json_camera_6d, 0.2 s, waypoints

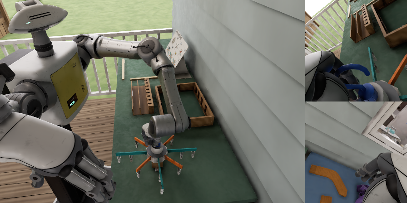R -131 133 342, 4 80 60, 98 7 -16, 104, tips 9 -10 133, 25 112 135, 7 113 135, -11 113 131. L 4 188 930, 2 81 59, 41 53 -74, 5, tips 17 -41 131, 23 -66 135, 6 -58 132, -11 -60 131. Base. Camera 852, -4 -80 -59
{"right": {"position": [-0.131, 0.133, 0.342], "rotation": [0.171, -0.593, 0.787, 0.984, 0.071, -0.161], "gripper": 0.104, "thumb": [0.009, -0.010, 0.133], "index": [0.025, 0.112, 0.135], "middle": [0.007, 0.113, 0.135], "ring": [-0.011, 0.113, 0.131]}, "left": {"position": [0.004, 0.188, 0.930], "rotation": [0.912, -0.255, 0.322, 0.411, 0.535, -0.738], "gripper": 0.005, "thumb": [0.017, -0.041, 0.131], "index": [0.023, -0.066, 0.135], "middle": [0.006, -0.058, 0.132], "ring": [-0.011, -0.060, 0.131]}, "base": [0.000, 0.000, 0.000]}

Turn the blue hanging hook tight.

{"right": {"position": [-0.130, 0.132, 0.343], "rotation": [0.171, -0.592, 0.787, 0.984, 0.072, -0.160], "gripper": 0.104, "thumb": [0.009, -0.010, 0.133], "index": [0.025, 0.112, 0.135], "middle": [0.007, 0.113, 0.135], "ring": [-0.011, 0.113, 0.131]}, "left": {"position": [0.014, 0.185, 0.934], "rotation": [0.983, 0.080, -0.168, -0.182, 0.592, -0.785], "gripper": 0.000, "thumb": [0.018, -0.059, 0.126], "index": [0.022, -0.047, 0.129], "middle": [0.006, -0.054, 0.132], "ring": [-0.011, -0.056, 0.131]}, "base": [0.000, 0.000, 0.000]}
